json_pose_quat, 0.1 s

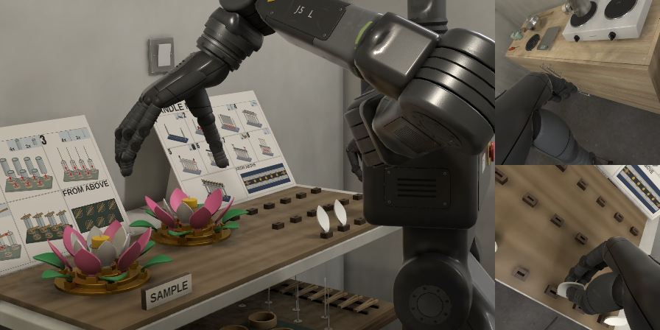R 195 -516 101, -25 9 -96, 91 -32 -27, 0, tips 15 39 124, 24 52 125, 6 53 125, -10 41 56, -22 42 51. L 242 423 317, 0 0 -100, -87 -50 0, 96, tips 15 12 123, 21 -106 124, 4 -106 125, -13 -107 122, -28 -104 102. Base. Camera -193 1332 504, 34 -92 -19, -94 -34 -3
{"right": {"position": [0.195, -0.516, 0.101], "rotation": [0.111, -0.809, -0.573, 0.077], "gripper": 0.000, "thumb": [0.015, 0.039, 0.124], "index": [0.024, 0.052, 0.125], "middle": [0.006, 0.053, 0.125], "ring": [-0.010, 0.041, 0.056], "little": [-0.022, 0.042, 0.051]}, "left": {"position": [0.242, 0.423, 0.317], "rotation": [0.001, -0.865, 0.501, 0.000], "gripper": 0.096, "thumb": [0.015, 0.012, 0.123], "index": [0.021, -0.106, 0.124], "middle": [0.004, -0.106, 0.125], "ring": [-0.013, -0.107, 0.122], "little": [-0.028, -0.104, 0.102]}, "base": [0.000, 0.000, 0.000]}

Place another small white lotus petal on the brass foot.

{"right": {"rotation": [0.112, -0.809, -0.573, 0.077], "thumb": [0.017, 0.049, 0.120], "index": [0.023, 0.047, 0.124], "middle": [0.006, 0.048, 0.123], "ring": [-0.011, 0.043, 0.055], "little": [-0.021, 0.042, 0.052]}}
